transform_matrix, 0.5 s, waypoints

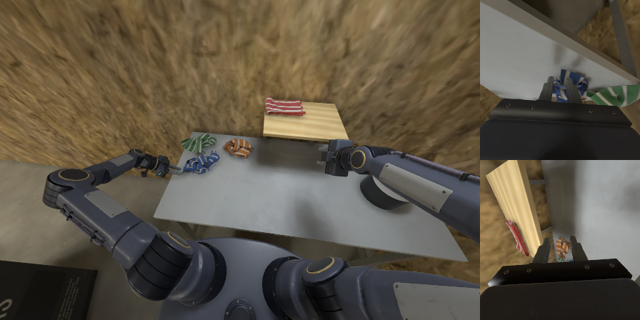R 462 -236 330, 66 12 -74, -75 -1 -66, 39. L 498 425 41, 26 -61 -75, 90 44 -5, 25. Base. Head 8 52. Camera 47 12 790, 61 9 -79, 14 -99 0
right matrix: 0.089 -0.747 0.659 0.462 -0.992 -0.009 0.124 -0.236 -0.086 -0.665 -0.742 0.330; gripper: 0.039
left matrix: -0.358 0.898 0.258 0.498 0.657 0.438 -0.613 0.425 -0.663 -0.050 -0.747 0.041; gripper: 0.025
base: 0.000 0.000 0.000
head: 0.140 0.907

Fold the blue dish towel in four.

right matrix: 0.089 -0.747 0.659 0.462 -0.992 -0.008 0.125 -0.236 -0.087 -0.665 -0.742 0.330
left matrix: -0.358 0.894 0.268 0.507 0.654 0.445 -0.611 0.409 -0.666 -0.043 -0.744 0.019
head: 0.138 0.907
